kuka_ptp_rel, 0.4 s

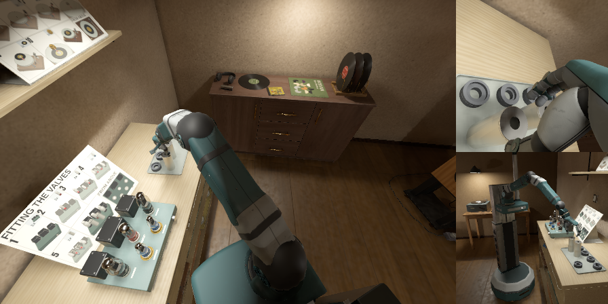R joints -15 57 74 11 -8, 744 191 974, 3 -8 -100, 93 36 0, 62, tips 15 8 124, 21 86 126, 4 86 125. Torso joints 755. Base. Camera 12 143 1704, 61 -26 -75, -39 -92 0

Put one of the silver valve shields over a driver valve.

PTP_REL {A1 0.02, A2 2.66, A3 -0.81, A4 -1.84, A5 -0.02}
GRIP(62.4)
